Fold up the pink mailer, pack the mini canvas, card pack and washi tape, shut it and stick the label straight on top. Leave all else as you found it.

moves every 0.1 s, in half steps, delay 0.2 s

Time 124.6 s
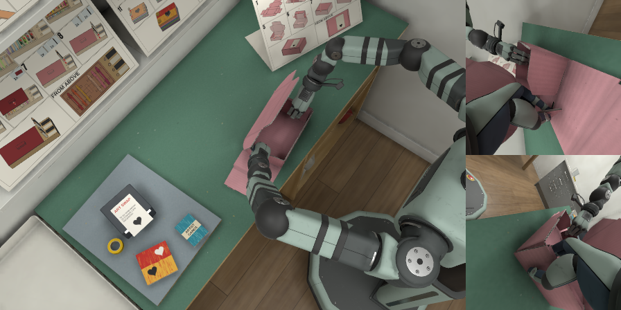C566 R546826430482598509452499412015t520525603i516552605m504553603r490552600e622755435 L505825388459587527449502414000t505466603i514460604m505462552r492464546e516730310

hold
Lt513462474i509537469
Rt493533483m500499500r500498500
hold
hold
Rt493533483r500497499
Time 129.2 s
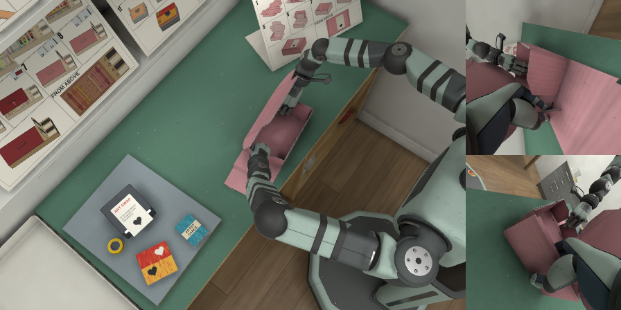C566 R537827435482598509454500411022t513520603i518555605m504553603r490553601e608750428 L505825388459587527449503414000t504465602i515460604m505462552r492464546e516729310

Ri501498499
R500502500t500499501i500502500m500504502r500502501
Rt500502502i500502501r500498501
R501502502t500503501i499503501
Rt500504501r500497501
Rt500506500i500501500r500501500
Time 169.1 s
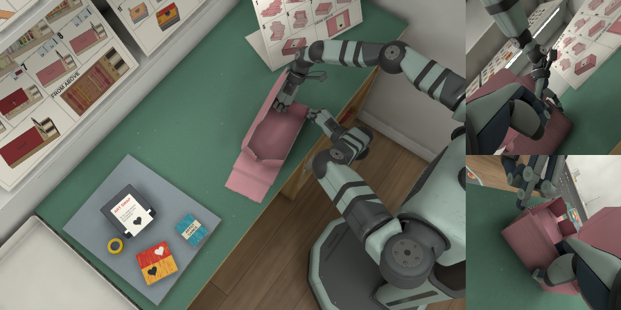C566 R535827436485599508454500411010t512527605i518549606m503550605r489549602e605747427 L554817422449567554546574451000t518463568i515460605m505463562r491466556e555756351

hold
hold
hold
L497500499i499498501e495496498
L494500500
L489498500
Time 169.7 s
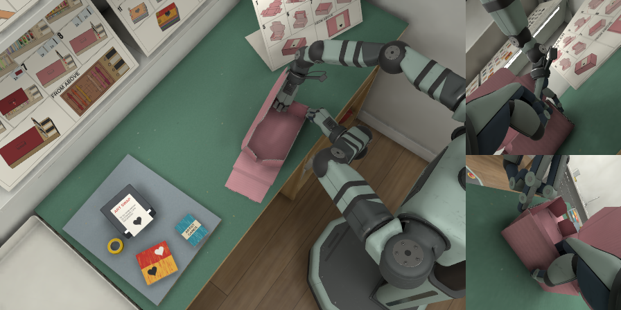C566 R535827436485599508454500411010t512527605i518549606m503550605r489549602e605747427 L553817423449567554547574451000t518463568i515461604m505463562r491466556e555756351

L490498502
Rt501510497i500495498m500499500r501497499
hold
hold
Rt501517494i499491497m500497499r500496498 Li499496501
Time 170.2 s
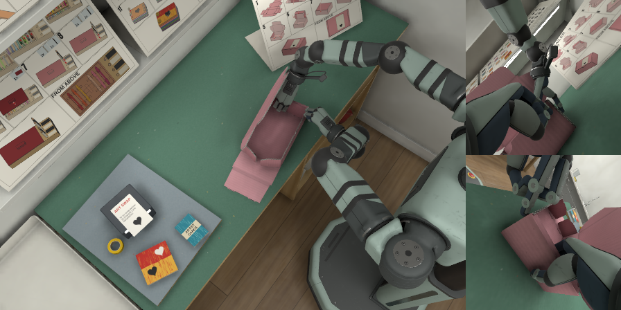C566 R535827436485599508454500411010t512527605i518550605m503550606r490549602e605747427 L551817424449567554547574451000t518463568i515462604m505463562r491466556e554755351

Rt503525489i499485494m500494497r500495498 L497500499
Rt503528487i499484493m500493497
L497500499
Rr501495498 Li499495502
Ri497485494
Li498494502
Li498493502
Rt503525489i497486494m501495498 Li498492502
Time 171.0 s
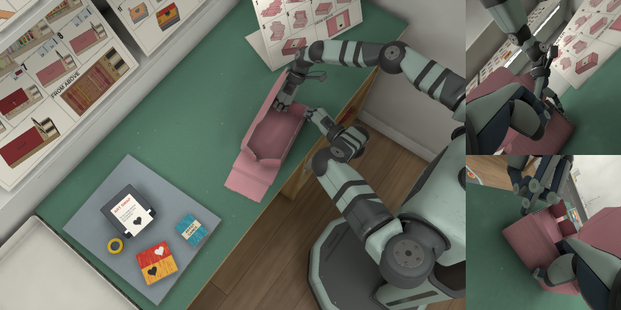C566 R535827437485599508454500411008t512528604i519549605m503549605r490548602e605747427 L551817424449567554546574451000t518463568i515462604m505463562r491466556e554755351

Rt503520493i498488496m501497499r500496498 Li498491502
R502502495501500502500t502517494i499490497m500498499 Li498492502
R504500494503498514500t502515495i500491497r500497498
R507498495506498526500t502514495i499493497m500499499 Li498492502
R509496495507498534500t502512496r500498499 Li498491502
R507494495506498536500i499494498m500499500r500499499 L499498498
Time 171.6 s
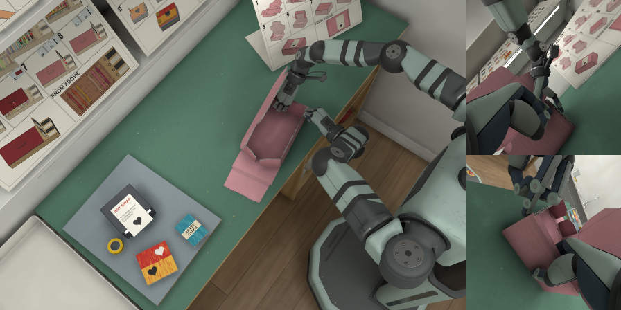C566 R534827436479597509454499411009t512527604i518549606m503549605r489548601e611746431 L551818424449567554547574451000t518463568i515461604m505463562r491466556e554755351

R506492493506498536500t503511497 Li498491502
R504492494505498535500 Li498490502
R503492497492500529500t503510497i500494498r501499500
R504496499479500523500
R504504499478500515500
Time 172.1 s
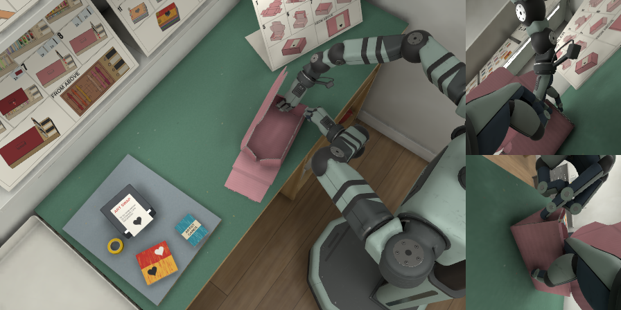C566 R535826436451586513457489410010t512527604i517549606m503550606r489550601e626751438 L551817424449567554547574451000t518463568i514459605m505463562r491466556e554755351

R504510499484500508500
R502514495t501510497
R504524494
R504532494498498501500
R503540497i500494498m500498499r500501500
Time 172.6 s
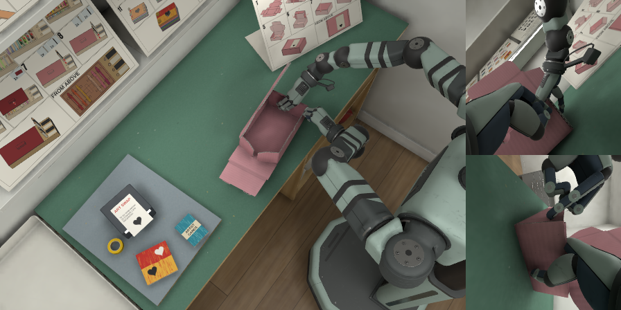C566 R535827437443582502458473413010t512527604i517549606m503550606r490549602e627757437 L551817424449567554546574451000t518463568i514458605m505463562r491466556e554754351

R502540495 Li499495501
hold
Li499497500
hold
Li499497500
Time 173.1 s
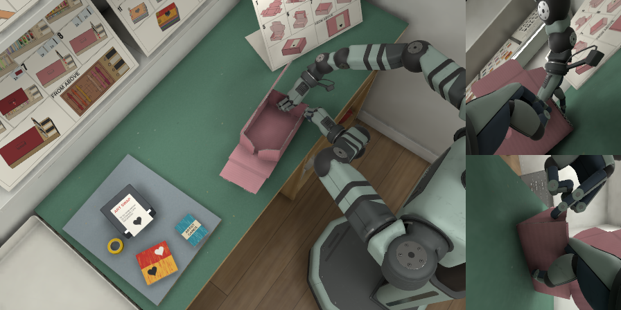C566 R535827437443582500459472413009t511527604i518549606m503549605r490550602e625758436 L551817423449567554546574451000t518463568i514456606m505463562r491466556e555754351

R502540495503500501500 Li499497500
R502542495 Li499498500
Li500501500
Li500502500
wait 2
R502528495504500500500
R502512493508500499500
R500502494509498495500
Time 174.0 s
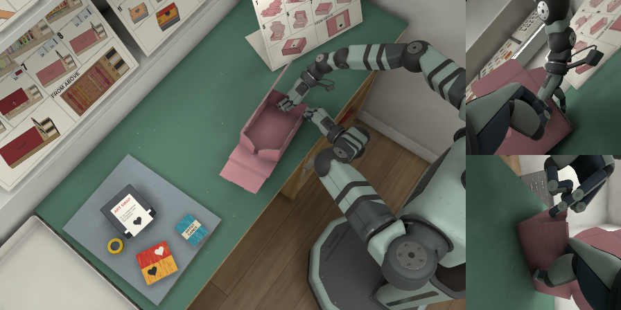C566 R535827437444583501459473413009t511527604i518549606m503549605r490550602e625757436 L551817423449567554546574451000t518463568i514460605m505463562r491466556e554754351

R500494494508498488500
R500494494507496478500 Li500501500
R498496494505496468500 Li500501500
R496496495503496464500
R496498495503496463500 Li500498501
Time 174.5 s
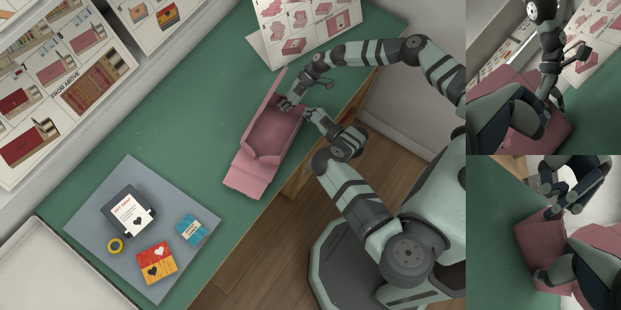C566 R535827436456589505457484411010t510527604i518549606m503550605r490551602e620750435 L551818424449567554547574451000t518463568i515461604m505463562r491466556e554755351

R501498491502496461500
R505496490503496463500
R505496490501498476500 Li499497501
hold
hold
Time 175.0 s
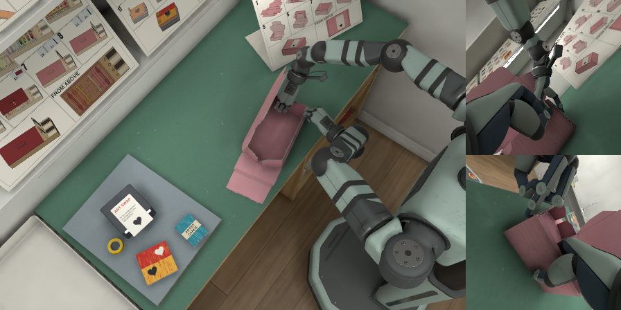C566 R535827436486599506458499409010t511527604i518549606m503550605r490550602e603746425 L551817424449567554547574451000t518463568i515463604m505463562r491466556e554755351

Li499494502
Rt502507498i500495498
R504498494t501502500i500498500m500499500 Li499493502
Rt500499500i500501500m500501500 Li499492502
Rr500501500
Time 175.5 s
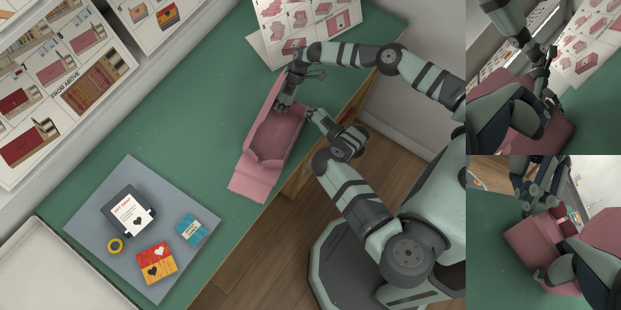C566 R535827436488599506457500409010t511527604i518549606m503550605r490550602e603746425 L551817424449567554547574451000t518463568i515463604m505463562r491466556e554755351

Ri500501500m500501500r500502500
Rt500499500i500501500m500502500 Li498493502
Rt500497500i500503500m500503500r500504500
Rt501494500i500507500m500506500r500506500 Li499497501
Rt502496500r500504500 Li500502500
